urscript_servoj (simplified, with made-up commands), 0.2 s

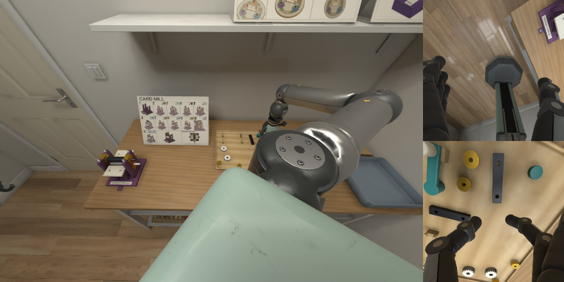R joints 90 116 -109 92 -71 -1 -85, 171 -700 79, -1 -1 -100, -87 50 0, 34, tips 0 -27 145, 23 100 132, 0 25 146, -23 103 129. L joints 132 21 -130 83 -73 42 -126, 594 191 373, 0 0 -100, 0 -100 0, 126, tips 0 76 145, 23 -74 147, 0 -74 147, -23 -74 147. Torso joints 819. Base. Head -54 48. Camera 100 -66 704, 39 -54 -75, -81 -59 0
right: servoj([1.5644, 2.0306, -1.9039, 1.6036, -1.2332, -0.0168, -1.4817])
right: rq_move(186)
right: set_thumb([0.000, -0.027, 0.145])
right: set_index([0.023, 0.100, 0.132])
right: set_middle([0.000, 0.025, 0.146])
right: set_ring([-0.023, 0.103, 0.129])
left: servoj([2.3112, 0.3604, -2.2722, 1.4464, -1.2802, 0.7243, -2.1963])
left: rq_move(0)
left: set_thumb([0.000, 0.076, 0.145])
left: set_index([0.023, -0.074, 0.147])
left: set_middle([0.000, -0.074, 0.147])
left: set_ring([-0.023, -0.074, 0.147])
set_torso([0.819])
set_base([0.000, 0.000, 0.0000])
set_head([-0.9375, 0.8384])

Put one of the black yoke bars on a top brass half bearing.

right: servoj([1.5452, 2.0462, -1.8963, 1.5084, -1.2229, 0.0177, -1.5298])
right: rq_move(185)
right: set_index([0.023, 0.103, 0.128])
left: servoj([2.3135, 0.3576, -2.2743, 1.4408, -1.2830, 0.7296, -2.2016])
set_torso([0.817])
set_base([0.000, 0.000, 0.0001])
